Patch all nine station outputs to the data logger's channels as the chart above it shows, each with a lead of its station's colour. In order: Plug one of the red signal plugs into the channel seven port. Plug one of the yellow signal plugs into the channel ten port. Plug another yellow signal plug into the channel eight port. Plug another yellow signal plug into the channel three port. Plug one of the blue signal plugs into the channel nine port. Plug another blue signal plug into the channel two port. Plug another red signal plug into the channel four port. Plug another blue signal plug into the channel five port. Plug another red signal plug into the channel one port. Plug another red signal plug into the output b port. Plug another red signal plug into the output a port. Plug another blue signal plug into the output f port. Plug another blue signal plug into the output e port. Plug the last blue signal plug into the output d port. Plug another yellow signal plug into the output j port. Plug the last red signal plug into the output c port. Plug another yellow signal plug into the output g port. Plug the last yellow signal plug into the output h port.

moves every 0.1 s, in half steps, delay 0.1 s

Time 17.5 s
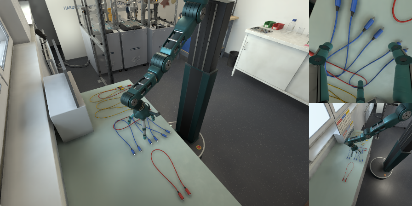C540 R484678414500600500425500434148t500416653i573542653m427542653e510596450

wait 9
R500500500500502500500
R494504498496518502500t500506500i495497500m505497500
R486508498489536504500t500512500i490494500m510494500
R477512502481550507500t500511500i490494500m510494500
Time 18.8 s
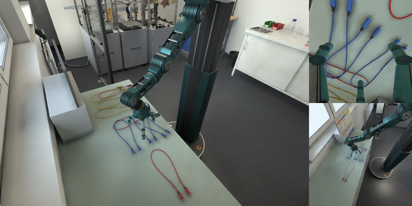C540 R483679413499600498419498441145t500419653i570540653m430540653e510597451

R475510511475556511500t500509500i491495500m509495500
R482502524473554514500t500506500i491495500m509495500
R490494534473550517500t500505500i491495500m509495500
R497486541472550518500t500505500i491495500m509495500
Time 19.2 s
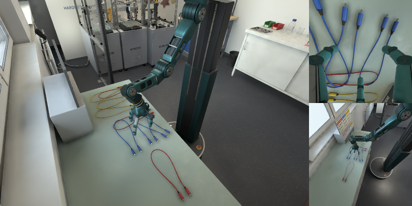C540 R478680416486598483404483480118t500431653i558533653m442533653e515613466

R500478550469552518500t500507500i491495500m509495500
R505474556468554520500t500508500i490495500m509495500
R507472560466558521500t500508500i490494500m510494500
R507470558468554520500t500508500i490494500m510494500
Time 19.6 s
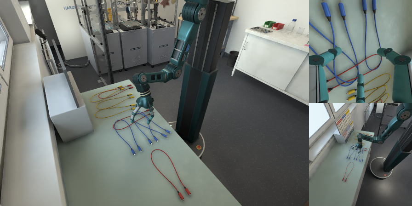C540 R478675427463589472408470525096t500440653i547527653m453527653e531628486

R507472548473546517500t500508500i490494495m510494496
R505480535481534513500t500508500i490494490m510494490
R504488524487522510500t500508500i490494486m510494486
R500492513492512506500t500511495i490494488m510494488
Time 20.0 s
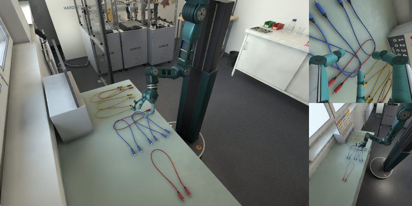C540 R479669437445578471424468557069t500449653i533519646m466519647e549633501

Rt500512491i491495493m509495493
Rt500512487i491495497m509495497
Rt500511488i491495499m508495499
Rt500510492i495497499m505497499
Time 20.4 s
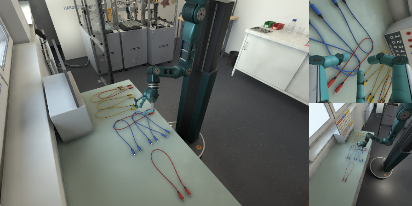C540 R479668438442576471427468560042t500464642i523513637m477513637e552633503

Rt500508497i495497500m505497500
Rt500506499m504498500
R502500501t500505500
Rt500504500
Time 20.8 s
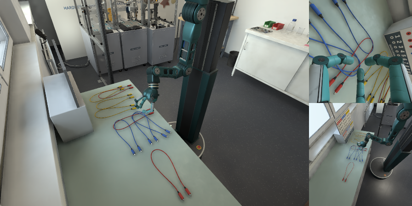C540 R479668438442576471427468560027t500474637i517510637m483510637e552633503

R500500500t500506500 B500500501
Rt500501499i499499499m501499499 B500500505
Rt500503498i495497497m505497497 B500500512
Rt500500499i499500500m500500499 B500500520
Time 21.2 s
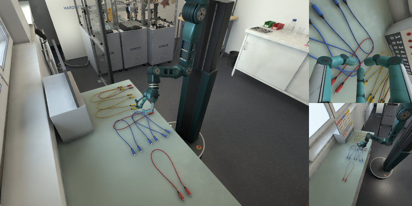C540 R480668437443576470426468560022t500479636i516509636m484509636e552633503

R501500498t500504499i497498498m503498498 B500500528
Rt500502501i502501501m498501501 B500500535
Ri502501501m498501501 B500500541
B500500546
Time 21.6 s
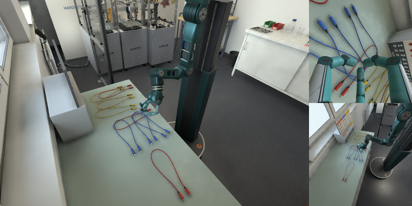C540 R488668429446576465421468553017t500482636i514508635m486508635e553633502

B500500552
B500500558
R502500499 B500500564
B500500568
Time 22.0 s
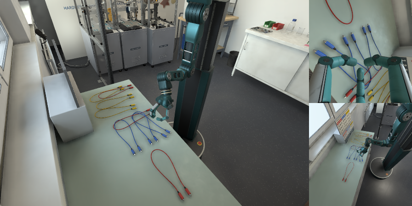C540 R504668417452576457414468539020t500482636i516509636m484509636e556633499

B500500571
B500500575
B500500578
B500500580
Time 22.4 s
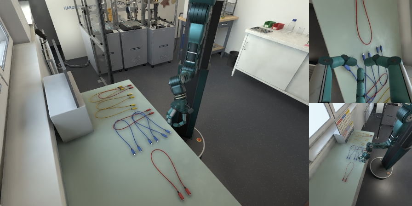C540 R528668405463576447407468519020t500482636i516509636m484509636e560633497

B500500581
B500500582
B500500583
B500500583
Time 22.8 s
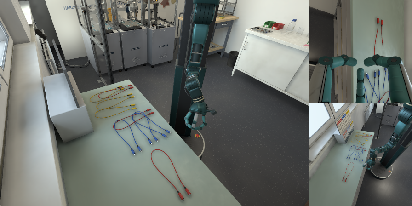C540 R558668398477576440405468495020t500482636i516509636m484509636e566633495

B500500582
B500500579
B500500578
B500500575
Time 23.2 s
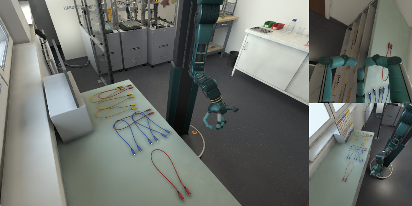C540 R587668399493576436410468472020t500482636i516509636m484509636e571633495

B500500571
B500500566
B500500562
B500500557
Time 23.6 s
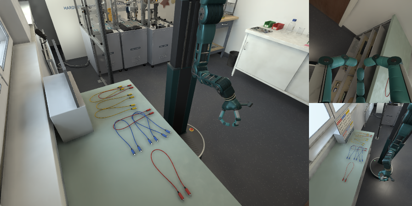C540 R612668406507576436418468453020t500482636i516509636m484509636e576633496

B500500552
B500500546
B500500539
R498500499 B500500532
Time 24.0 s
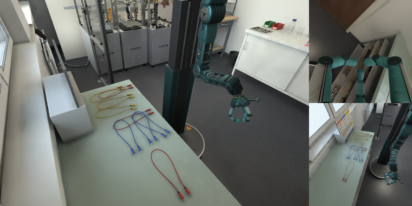C540 R629668414517576438426468441020t500482636i516509636m484509636e580633498

B500500526
B500500519
B500500511
R498500499 B499500505
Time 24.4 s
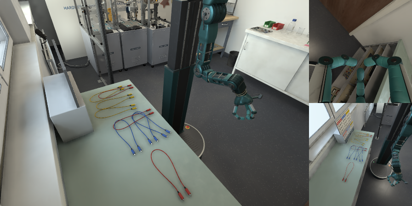C540 R636668418521576439430468436020t500482636i516509636m484509636e581633499

B492500501
B479500499
B465500499
B453500500
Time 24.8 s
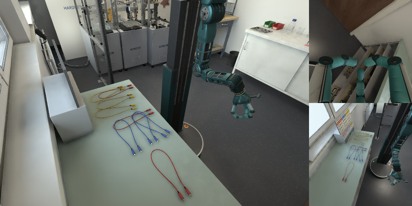C540 R634669422521577440431468435020t500482636i516509636m484509636e579633502

B445500500
B442500500
B444500500
B450500501
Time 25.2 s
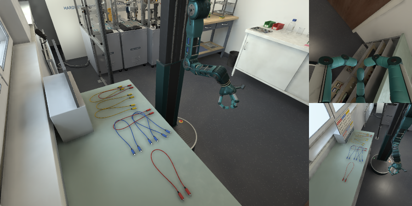C540 R619668444521576439431468435020t500482636i516509636m484509636e566633521

B460500501
B473500500
B487500500
B497500497
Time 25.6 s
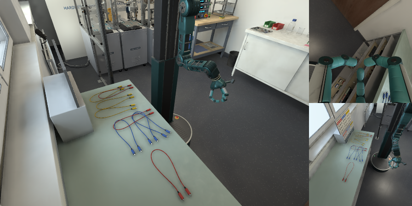C540 R610668457522576439431468435020t500482636i516509636m484509636e556633536

B501500492
B501500486
B500500479
B500500472
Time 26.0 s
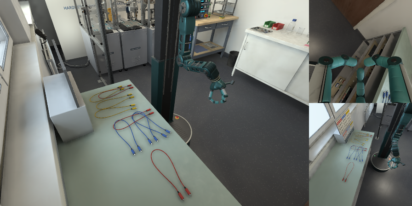C540 R608668454520577439429468437020t500482636i516509636m484509636e555633537

B500500466
R498500499 B500500461
B500500455
B500500450
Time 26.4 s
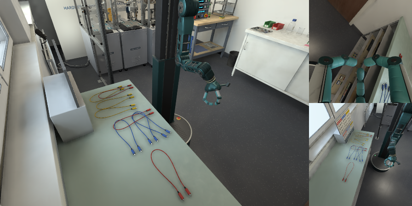C540 R596668448513576437423468445020t500482636i516509636m484509636e553633535

B500500445
B500500441
B500500437
B500500432
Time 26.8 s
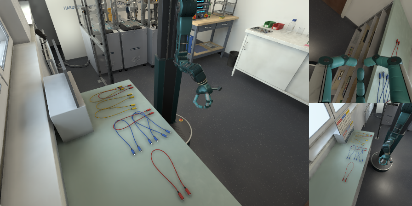C540 R577668441502576436414468460020t500482636i516509636m484509636e550633534

B500500428
R498500500 B500500426
B500500423
B500500420
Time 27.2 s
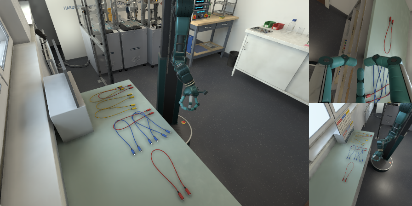C540 R550668436487577437408468480020t500482636i516509636m484509636e545633533

B500500419
B500500417
B500500417
B500500417
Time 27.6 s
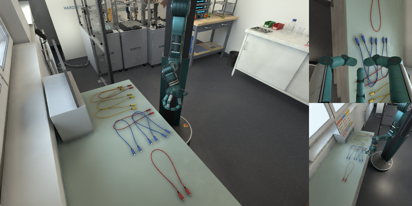C540 R520668438472576442405468503020t500482636i516509636m484509636e539633533

B500500416
B500500416
B500500418
B500500420
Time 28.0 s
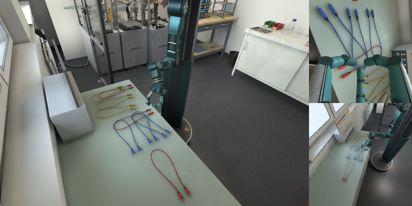C540 R491668448458577451409468527020t500482636i516509636m484509636e534633535

B500500422
B500500425
B500500428
B500500432
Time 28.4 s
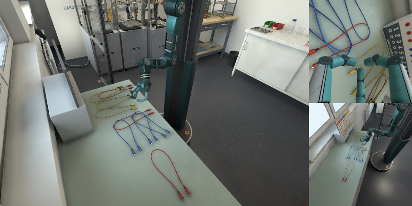C540 R467668463448577462418468548020t500482636i516509636m484509636e529633538

B500500436
R501500499 B500500440
B500500445
B500500450
